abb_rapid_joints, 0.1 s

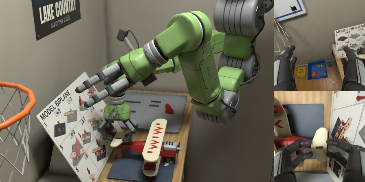R joints -48 36 33 18 34 -106 68, 459 234 84, -1 0 -100, 97 23 -1, 34, tips 18 -25 131, 18 25 130, -18 25 130, -18 -25 130. L joints 78 -14 66 98 103 -139 98, 339 545 409, 78 21 -58, 8 -97 -24, 126, tips 18 74 147, 18 -74 147, -18 -74 147, -18 74 147. Torso joints 784. Base. Camera -54 1204 715, 38 -85 -37, -91 -40 -2
T_ROB_R: MoveAbsJ [-48.4,36.3,32.9,17.7,34.0,-105.6,68.4], vmax, fine, tool0;
T_ROB_R: g_MoveTo 34.0;
T_ROB_R: Set_thumb [18.5,-25.0,130.5];
T_ROB_R: Set_index [18.4,25.0,130.3];
T_ROB_R: Set_middle [-18.4,24.9,130.2];
T_ROB_R: Set_ring [-18.4,-25.1,130.3];
T_ROB_L: MoveAbsJ [78.4,-14.4,66.5,97.5,103.4,-139.2,97.8], vmax, fine, tool0;
T_ROB_L: g_MoveTo 126.1;
T_ROB_L: Set_thumb [18.4,74.0,146.6];
T_ROB_L: Set_index [18.4,-74.1,146.5];
T_ROB_L: Set_middle [-18.4,-74.1,146.5];
T_ROB_L: Set_ring [-18.4,74.1,146.5];
Set_torso [784.3];
Set_base [0.0,0.0,0.0];

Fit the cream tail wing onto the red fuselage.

T_ROB_R: MoveAbsJ [-48.4,37.1,31.4,17.6,33.5,-104.4,67.8], vmax, fine, tool0;
T_ROB_R: g_MoveTo 19.0;
T_ROB_R: Set_thumb [18.5,-22.0,129.4];
T_ROB_R: Set_index [18.4,19.0,128.2];
T_ROB_R: Set_middle [-18.4,19.9,128.2];
T_ROB_R: Set_ring [-18.4,-18.1,127.3];
T_ROB_L: MoveAbsJ [78.4,-14.3,66.3,97.4,103.3,-139.1,97.8], vmax, fine, tool0;
Set_base [0.1,0.1,0.0];
